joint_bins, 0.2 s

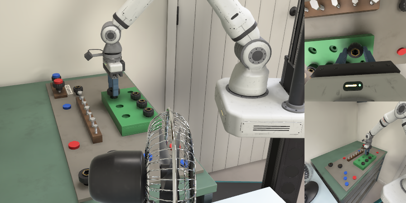R joints -4 32 105 0 43 -17, 584 42 84, 1 0 -100, 37 -93 0, 49. Torso joints 463. Camera 423 1285 658, 1 -89 -45, -100 -1 1

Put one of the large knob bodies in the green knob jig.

128 130 128 128 126 128 86 128
